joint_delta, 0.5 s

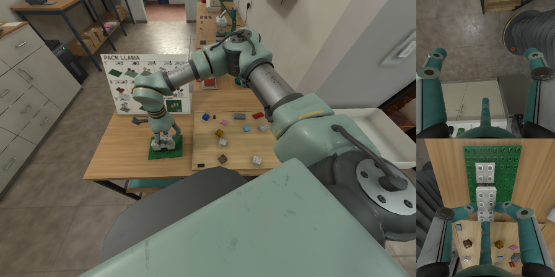R joints 94 16 -107 99 -115 88 -72, 468 -29 941, 0 0 -100, 62 -79 0, 31, tips 0 -23 146, 21 13 146, -19 11 145. L joints 17 110 1 121 -103 117 -99, 291 450 1166, 0 0 -100, 0 -100 0, 142, tips 0 82 147, 71 -41 147, -71 -41 147. Torso joints 416. Base. Head -27 56. Camera 89 -28 1439, 50 -25 -83, -45 -89 0

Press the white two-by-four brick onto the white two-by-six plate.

R498498501497500498498485t500514494i482488491m516492492 L500500499499500500499500 B500500500
